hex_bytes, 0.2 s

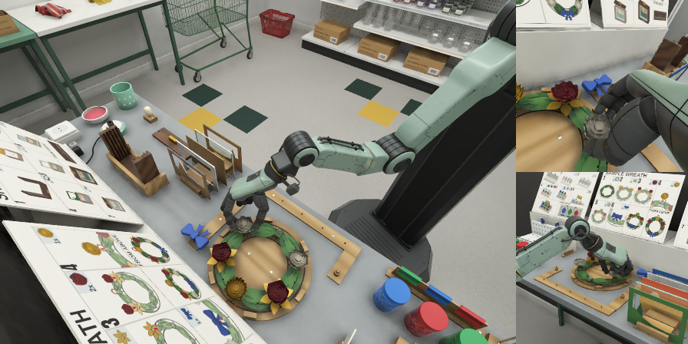R -31 655 380, -6 93 -35, -99 -2 13, 44, tips 21 24 148, 31 88 150, 8 87 149, -13 51 68. Camera 711, 1 76 65, 100 -1 0

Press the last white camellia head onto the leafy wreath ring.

8067F77EF82480680EBD17DE6778B28158CF8418088BC84E800800800
